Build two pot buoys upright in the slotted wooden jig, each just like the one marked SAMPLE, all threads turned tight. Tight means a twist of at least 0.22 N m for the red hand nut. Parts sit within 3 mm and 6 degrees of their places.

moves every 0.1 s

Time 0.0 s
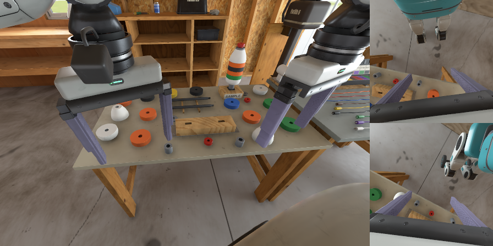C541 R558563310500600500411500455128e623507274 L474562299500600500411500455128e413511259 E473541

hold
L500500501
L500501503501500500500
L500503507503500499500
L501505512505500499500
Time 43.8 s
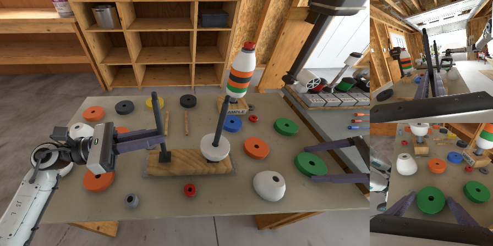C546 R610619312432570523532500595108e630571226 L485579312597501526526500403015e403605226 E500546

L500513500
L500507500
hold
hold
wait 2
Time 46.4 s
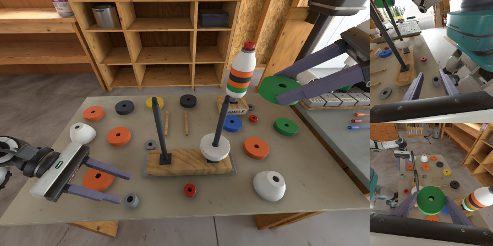C546 R553547322432570523533500595089e625555262 L459604283584552487485500401052e380586222 E500546

R461475477500498500500 L495506493
R455483483500496500500 L498502498
R452493490500495501500
R453501496500494501500
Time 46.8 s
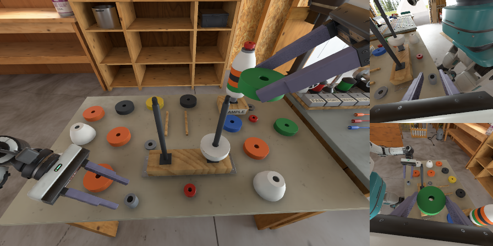C546 R534539314432570520528500596089e618551273 L457605281582555484482500402052e379585222 E500546

R462504500500495501500
R472503501500497501500
R486502500500498501500
R496501500
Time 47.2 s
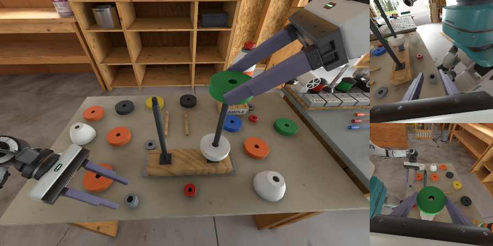C546 R521541313430570516523500597089e611551280 L458605281582555484482500402052e379585222 E500546

hold
hold
R500506500e499507499 L502505499
R500514499 L504510499
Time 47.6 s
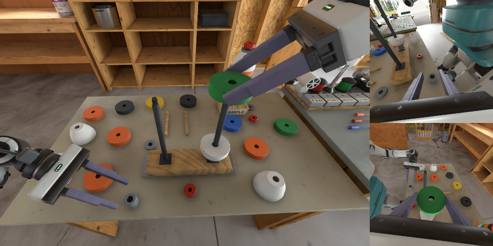C546 R521542313430569516523500597089e611552280 L458606281582555485482500402052e379585222 E500546

R500518499 L504512499
R501519500 L504512499
R501524500 L504513499
R500529500 L505514499
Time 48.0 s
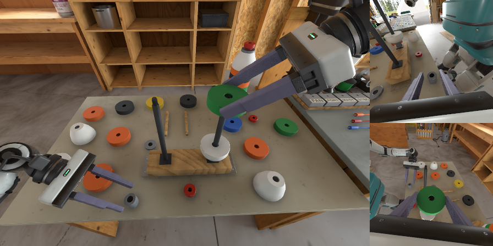C546 R521551313430569516523500597089e613558276 L460612281582555485482500402052e381587221 E500546

R500536500 L505513498500500501500
R500543500 L504511499
R500547500 L503509499
R500548500 L502508499500500500468
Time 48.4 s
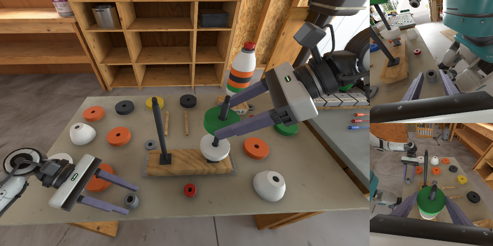C546 R521569313430569516523500597089e617567267 L461617280582556485482500402052e382588220 E500546

R501545500 L501505500
R501540500
R500530500
R500520500500500500521
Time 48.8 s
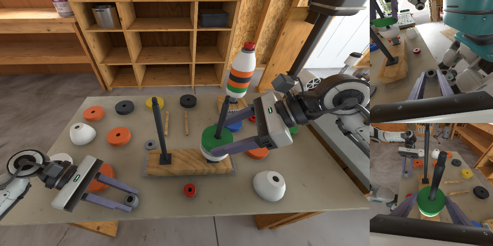C546 R521586313430569516523500597089e619574259 L462618280582556485482500402033e383589220 E500546

R500510500
R500504500
hold
hold
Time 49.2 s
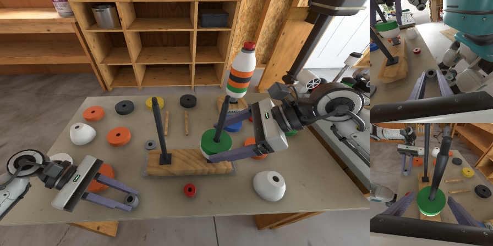C546 R521589313430569516522500597110e619575257 L462618280582556485482500402033e383589220 E500546

hold
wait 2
R508492498 L500488500
R517485497 L500474500
R527482497500501500500 L501461500
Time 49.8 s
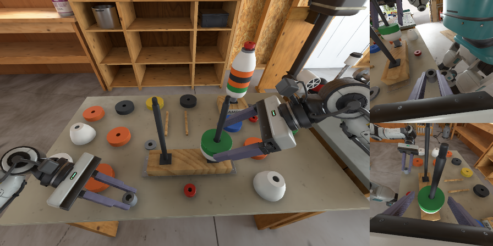C546 R525585313430569516523500597110e621572256 L462613280581556485482500402033e381587221 E500546

R535485499500501501500 L501452501e493491514
R539499505501501503500e517489470 L501447502
R540515512501502504500e514496467 L503446502
R540524516501503505500 L503445503
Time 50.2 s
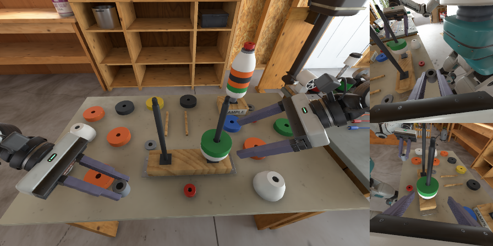C546 R541585315428566519525500597110e629568244 L462591281581556485482500402033e377582229 E500546

R539526517501503505500 L503444504
R538527516501503504500 L503444504
R538527516502503504500 L504445505
R537525515502503504500 L505445507
